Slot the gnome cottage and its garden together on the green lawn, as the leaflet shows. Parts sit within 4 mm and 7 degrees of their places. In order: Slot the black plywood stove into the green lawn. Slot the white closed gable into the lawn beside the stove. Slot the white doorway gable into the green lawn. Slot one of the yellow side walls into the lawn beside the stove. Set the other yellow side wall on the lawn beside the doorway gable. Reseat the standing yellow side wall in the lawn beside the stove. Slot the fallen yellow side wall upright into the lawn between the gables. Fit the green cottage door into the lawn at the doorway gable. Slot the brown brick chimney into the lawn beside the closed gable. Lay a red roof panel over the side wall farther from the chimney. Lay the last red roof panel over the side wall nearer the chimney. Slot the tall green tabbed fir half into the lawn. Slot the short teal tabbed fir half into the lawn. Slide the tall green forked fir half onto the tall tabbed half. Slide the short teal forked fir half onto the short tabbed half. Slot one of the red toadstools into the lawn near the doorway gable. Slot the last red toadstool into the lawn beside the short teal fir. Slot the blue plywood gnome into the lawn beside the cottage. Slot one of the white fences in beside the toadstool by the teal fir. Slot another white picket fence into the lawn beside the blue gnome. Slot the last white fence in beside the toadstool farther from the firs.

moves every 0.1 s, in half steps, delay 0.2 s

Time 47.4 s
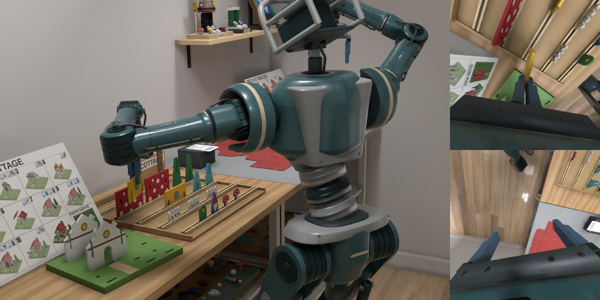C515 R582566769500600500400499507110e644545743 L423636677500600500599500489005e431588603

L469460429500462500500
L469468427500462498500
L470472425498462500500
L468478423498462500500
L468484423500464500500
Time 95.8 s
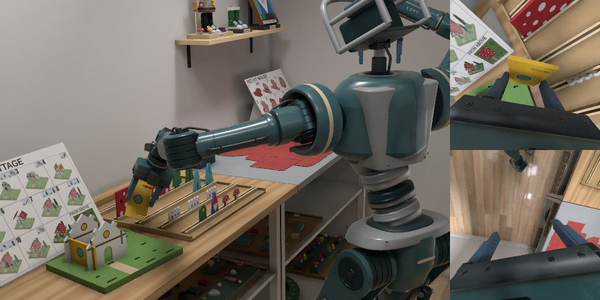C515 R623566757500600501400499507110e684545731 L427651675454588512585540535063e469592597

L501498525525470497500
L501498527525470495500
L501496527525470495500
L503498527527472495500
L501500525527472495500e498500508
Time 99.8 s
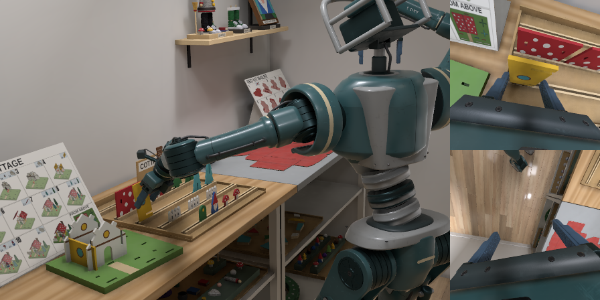C515 R623566757499600501400499507110e684545731 L427658691450582528549500587063e469599604

L498504502
L498504500
L496504501
L493504503
L495502503
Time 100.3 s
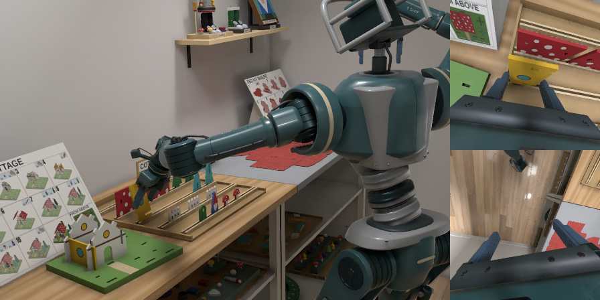C515 R623566757499600501400499507110e684545731 L425659692456586525549500587063e468600607

L500502502503500505500
L504502501505500507500
L507502497508500512500
L507502493509500514500
L505502493506500509500
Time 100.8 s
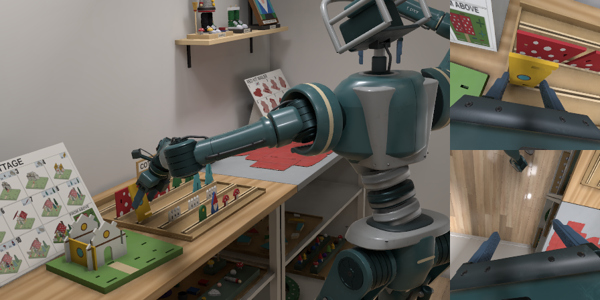C515 R623566757500600501400499507110e684545731 L425659692451583528548499588063e469600605

hold
hold
L504502499503500507500
L509506498508500514500
L509510496509500516500
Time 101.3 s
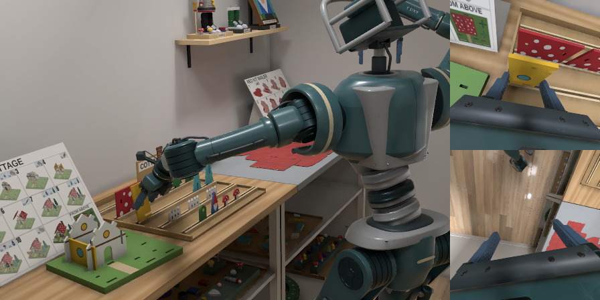C515 R623566757500600500400499507110e684545731 L426659691446578530548499587063e469600603

L509510496508500514500
hold
L502502498502500502500
hold
hold
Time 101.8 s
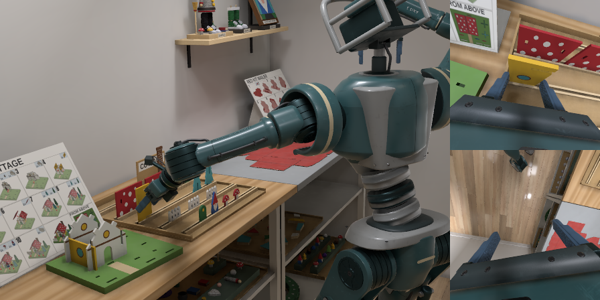C515 R623566757500600501400499507110e684545731 L428661690439571534548500587063e470601601

L500504500
L500506500500500500510
hold
hold
L500500500
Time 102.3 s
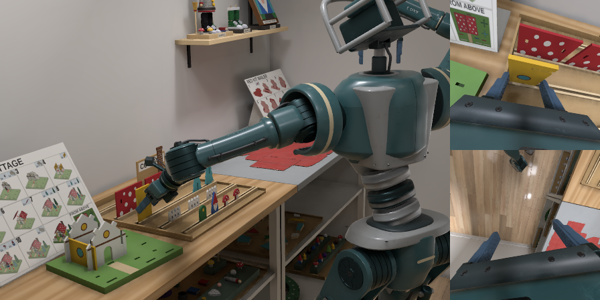C515 R623566757500600501400499507110e684545731 L428662690439571534548500587071e470601601

L502496498
L518478489
L530462481500502500460
L526458481500514500460
L511466484500526500460
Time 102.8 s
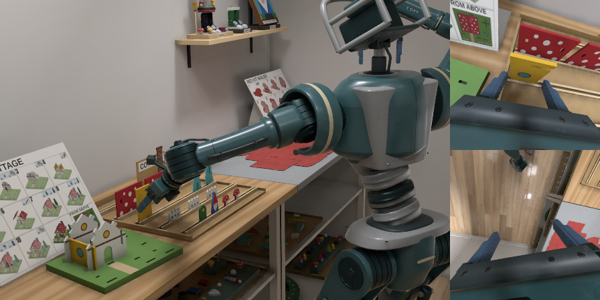C515 R623566757500600500400500507110e684545731 L431658688439571535549499587069e470598598

L500476488500534500465
L495484493500538500500
L493486495500538500500
L491486494500538500500
L491486494500538500500
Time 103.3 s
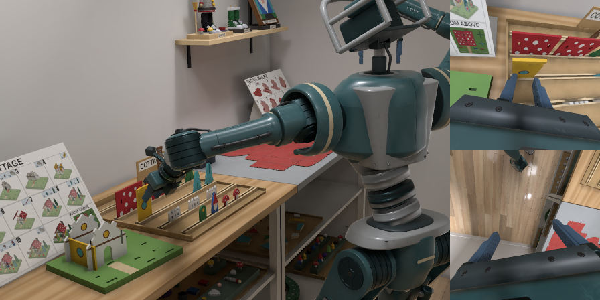C515 R623566757500600500400499507110e684545731 L432652685451571551572500569025e472589588

L489486494500538500500
L489486494500538500500
L489488494500538500500
L489490494500540500500
L489490494500540500500
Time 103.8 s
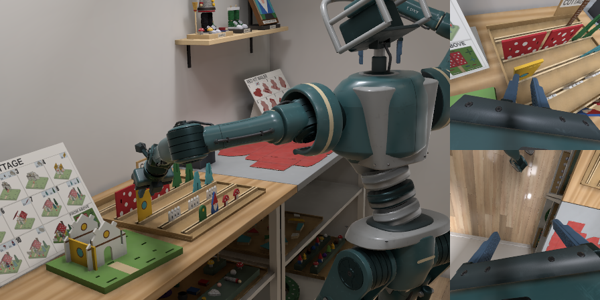C515 R623566757500600501400499507110e684545731 L429648684469571563589499545025e473585584

L491490494500540500500
L491488494502540500500
L491488494502540500500
L491490492500538500500
L489492492500540500500
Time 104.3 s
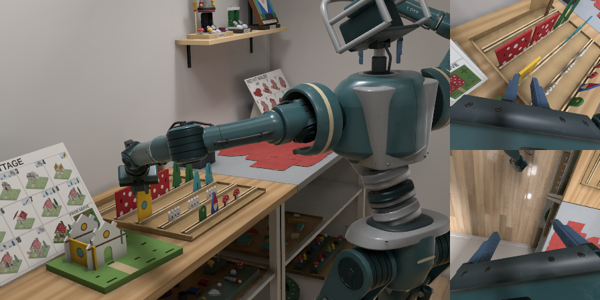C515 R623566757499600501400499507110e684545731 L426645682495570571600499507025e473586586

L487490491500540500500
L487492493500538500500
L487492493500538500500
L487494491500538500500
L487496493500538500500
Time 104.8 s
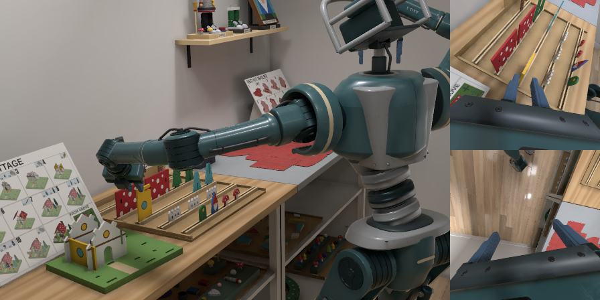C515 R623566757499600501400499507110e684545731 L423642680520570568596499473025e470593596

L491508504500530500500
L495518513500520500500
L498516510500510502500
L499506504
hold
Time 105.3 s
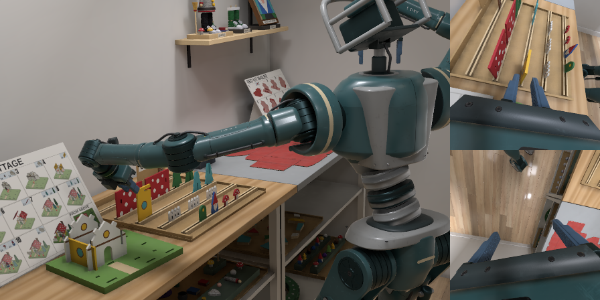C515 R623566757500600501400499507110e684545731 L421644681535570563587499451025e467598611

hold
L509516514
L517532526
L522538533e503508507
L517534528
L512526523500498500500
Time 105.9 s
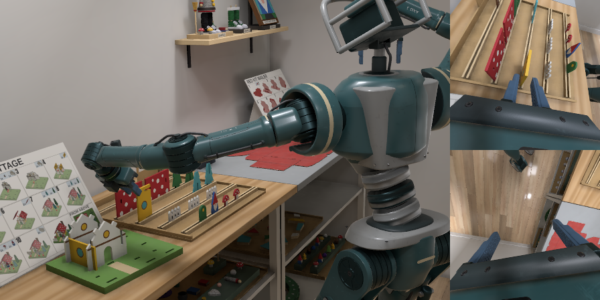C515 R623566757500600501400499507110e684545731 L424648685535570562587500451025e468599612

L511524518
L509518516
L506512511
L503504505
hold
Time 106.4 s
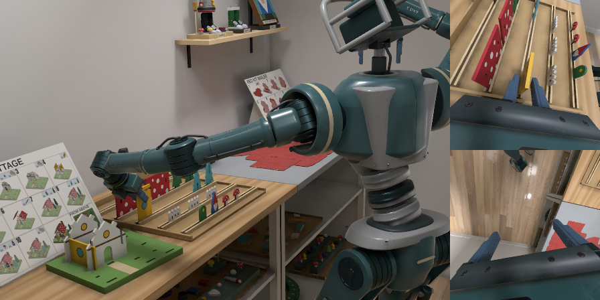C515 R623566757500600501400499507110e684545731 L427655690535570563588500452025e468601614

L500500500
L500500500500500500475
hold
hold
hold
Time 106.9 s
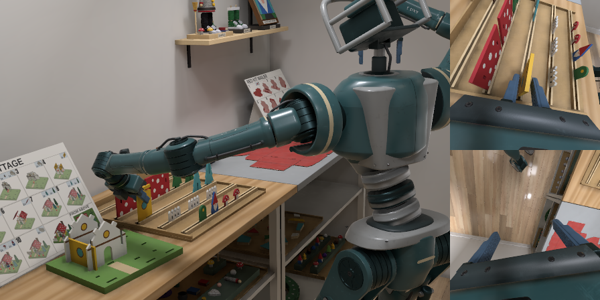C515 R623566757500600501400499507110e684545731 L427655690535570563588500452016e468601614

hold
hold
L500496500
L500476500498498500500
L502456502499496496500
L503458505494488489500
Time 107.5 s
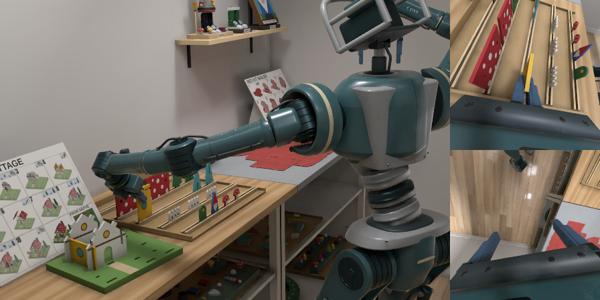C515 R623566757500600501400499507110e684545731 L427655690535570563588500452006e468601614

L506474509492480480500
L508486512488474475500
L508492512488472475500
L508494512488472475500
L508496512488474475500
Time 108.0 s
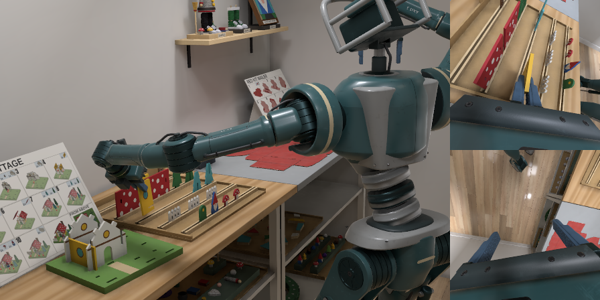C515 R623566757500600501400500507110e684545731 L428647692535569563593483467006e467598612

L506498511488474475500
L506498511488472475500
L508498512488472475500
L508498512488472475500
L508500512488472475500
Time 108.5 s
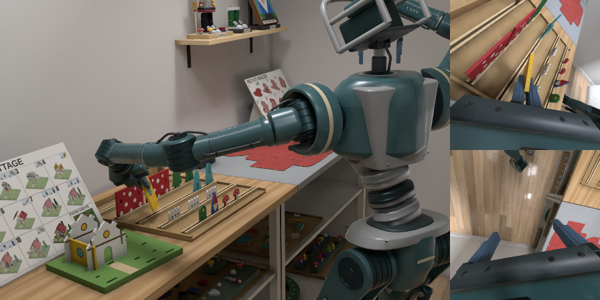C515 R623566757500600501400500507110e684545731 L430646695535568565591460493006e467598612

L506500511488474475500
L508500512488474475500
L508500514488472475500
L508500512488472475500
L506500511488472475500
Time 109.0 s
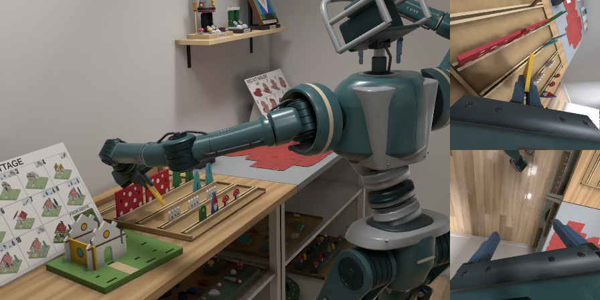C515 R623566757500600501400499507110e684545731 L432646698534567566580443516006e467598612

L508502512488474475500
L506502511488474475500
L508502512488472475500
L508502512488472475500
L506502509488472475500
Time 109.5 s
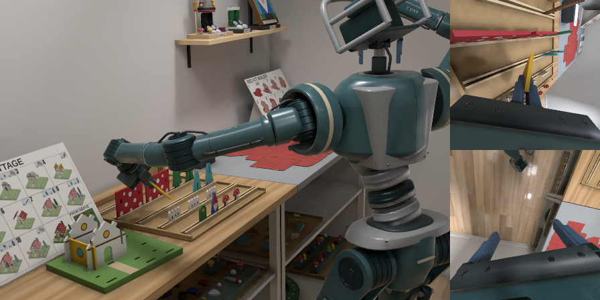C515 R623566757500600501400499507110e684545731 L433646701533566567558430540006e467598612

L506504511488474475500
L506504511488474475500
L508504512488474475500
L508504510488472475500
L506504509488472475500
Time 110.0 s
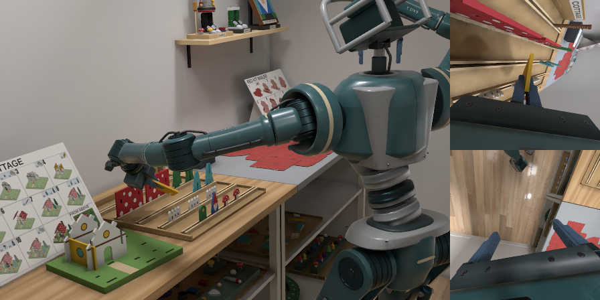C515 R623566757500600501400499507110e684545731 L435647705531566569526425561006e467597612

L506504509487472475500
L506504511488474475500
L506504511488474475500
L506506511488472475500
L506506511488472475500
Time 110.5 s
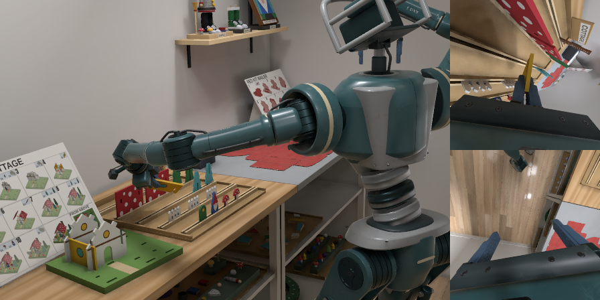C515 R623566757500600501400499507110e684545731 L437648707529566569493430571006e467597613

L506506509488472475500
L506506509488472475500
L506506509488474475500
L506506509488474475500
L504508509488472475500
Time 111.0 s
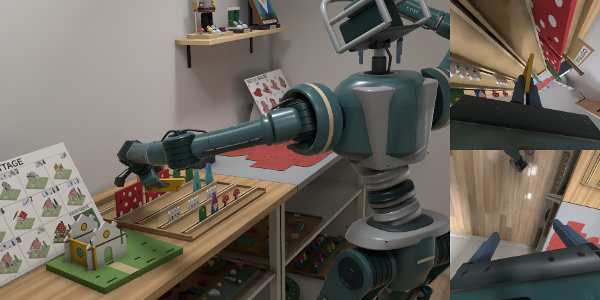C515 R623566757500600501400499507110e684545731 L439650710527567569463441572006e467597613

L504508509487472475500
L506508509488474475500
L506508509488474475500
L507510507488472475500
L505510507488472475500
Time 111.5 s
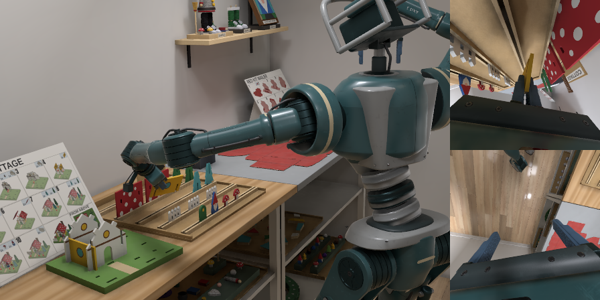C515 R623566757500600501400499507110e684545731 L440652712526568568432462563006e467597615

L505514507488474477500
L505524507491480482500
L503532505494486487500
L502526502497492493500
L500508502498496498500
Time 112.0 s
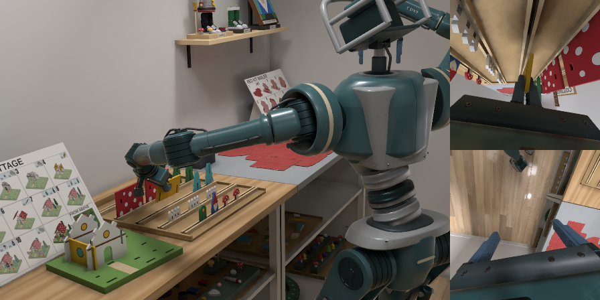C515 R623566757500600501400499507110e684545731 L441657714525570567415483549006e467598618

hold
hold
L500500498500502500500
L498502500
L498502500500502500500
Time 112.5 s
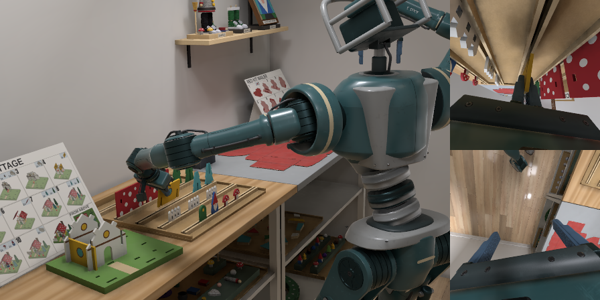C515 R623566757500600501400499507110e684545731 L441659715524570567413485547006e467598618

L500504500
L500504500
L500506500
hold
L500504500
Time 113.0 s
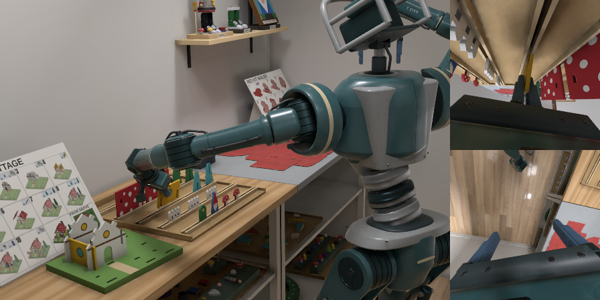C515 R623566757500600501400499507110e684545731 L441659715525570567413485548006e467599619

L500504500
L500506500
hold
L500504502
L500504500
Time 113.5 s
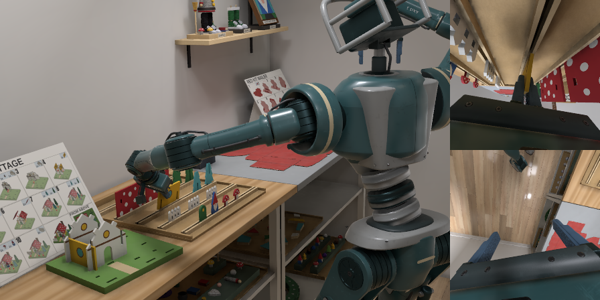C515 R623566757500600501400499507110e684545731 L441661714525570567414485548006e468599619

L500506500
L500506500
hold
L500504500
hold
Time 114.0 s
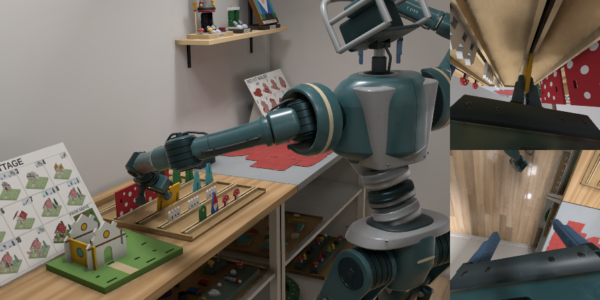C515 R623566757500600501400499507110e684545731 L441662715525570567413485548006e468600620

L500500500
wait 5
L505502497504500509500
L507502495509500516500
L505504495508500512500
L501504496503500505500
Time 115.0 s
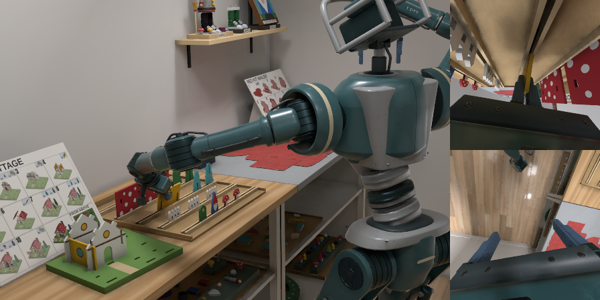C515 R623566757500600500400499507110e684545731 L442662714521569569414478547006e468600616

L502504498
L503504496
L505504497
L507502497
L506502499497500495500
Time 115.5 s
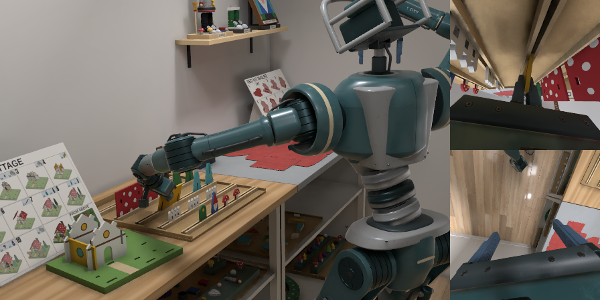C515 R623566757500600501400500507110e684545731 L442662714519568571415475547006e468600614

L504502501494502491500
L502502502491502484500
L500502502489502482500
L500502502
hold
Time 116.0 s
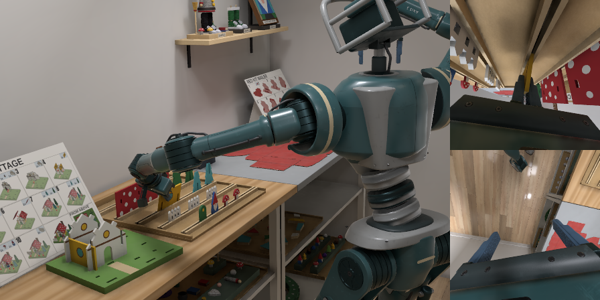C515 R623566757500600501400499507110e684545731 L442662714525570568413484548006e468600618

hold
L500502502494500491500
L497506504491500484500
L497510504489500484500
L497512504492500486500
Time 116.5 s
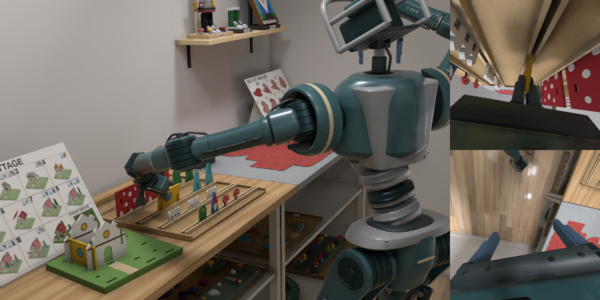C515 R623566757500600501400499507110e684545731 L441663714530570565413493548006e468601623

L498506502496500491500
hold
hold
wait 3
L500498500
hold
